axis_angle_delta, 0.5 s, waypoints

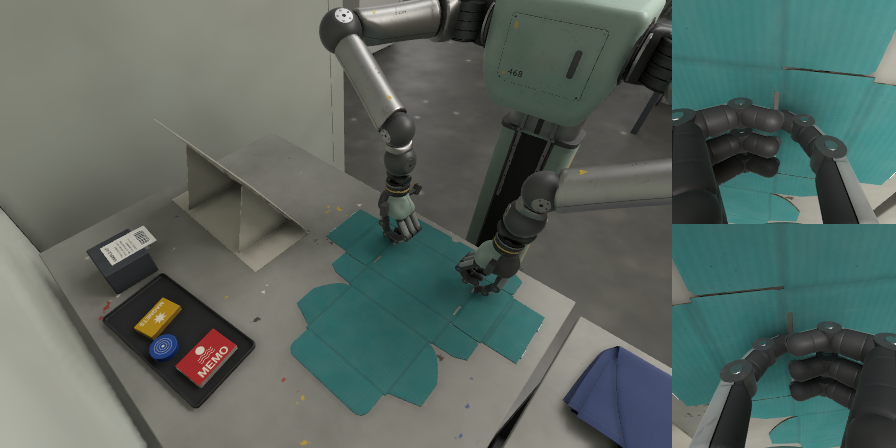R 480 -135 821, 10 8 -99, 2 100 8, 0, tips 0 -1 145, 23 11 108, 0 12 109, -23 11 108. L 482 118 821, 10 -11 -99, 3 99 -10, 0, tips 0 0 145, 23 -11 108, 0 -11 108, -23 -11 108. Base. Camera 1096 234 1583, -52 -48 -71, -66 75 -3

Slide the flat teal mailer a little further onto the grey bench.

right position: -0.2 -0.9 1.4; rotation: 0.41 0.05 -0.91 0.5; thumb: 0.0 0.2 -0.1; index: 0.0 0.0 0.0; middle: 0.0 0.1 0.1; ring: 0.0 0.0 0.0
left position: 0.1 1.0 1.4; rotation: -0.94 -0.33 -0.05 0.5; thumb: 0.0 -0.2 -0.1; index: 0.0 0.0 0.0; middle: 0.0 0.0 0.0; ring: 0.0 0.0 0.0
base: 0.0 0.0 0.0
